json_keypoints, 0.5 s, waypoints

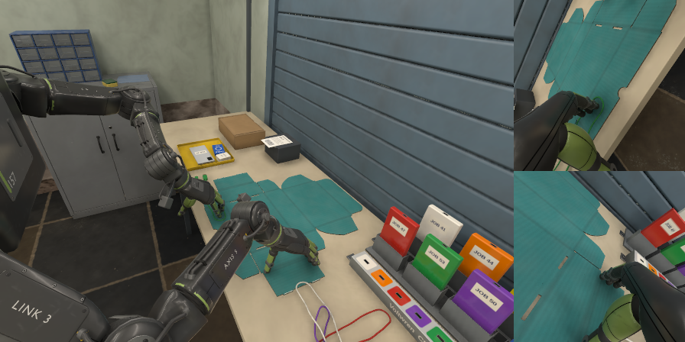R 596 -192 15, 2 -6 -100, 100 -5 2, 96, tips 15 -13 123, 21 106 124, 4 105 125, -13 107 122, -28 104 102. L 434 71 23, -6 27 -96, -96 26 13, 96, tips 15 12 123, 21 -105 124, 4 -106 125, -13 -107 122, -28 -104 102. Base. Camera 319 -568 592, 36 76 -55, 91 -42 2
{"right": {"points": [593.6, -184.9, 135.1, 537.6, -189.0, 14.2, 653.5, -195.0, 16.4], "thumb": [14.9, -12.7, 122.8], "index": [21.1, 105.7, 124.2], "middle": [3.6, 105.4, 125.1], "ring": [-12.5, 106.7, 121.6], "little": [-28.1, 104.4, 102.2]}, "left": {"points": [441.1, 38.4, 138.6, 378.7, 85.8, 30.9, 489.6, 55.5, 15.7], "thumb": [15.1, 12.0, 123.1], "index": [20.8, -105.2, 124.4], "middle": [4.0, -106.2, 125.3], "ring": [-12.5, -106.9, 121.5], "little": [-28.1, -104.4, 102.2]}, "base": [0.0, 0.0, 0.000]}

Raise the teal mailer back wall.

{"right": {"points": [594.6, -184.8, 128.2, 535.8, -188.4, 8.7, 651.6, -194.4, 8.1], "thumb": [15.9, -11.7, 123.9], "middle": [5.6, 108.4, 126.3], "ring": [-12.6, 106.7, 121.6]}, "left": {"points": [502.7, 40.7, 134.2, 436.1, 88.6, 29.2, 549.9, 72.7, 13.7], "index": [21.1, -105.7, 124.2]}, "base": [0.1, -0.1, 0.000]}
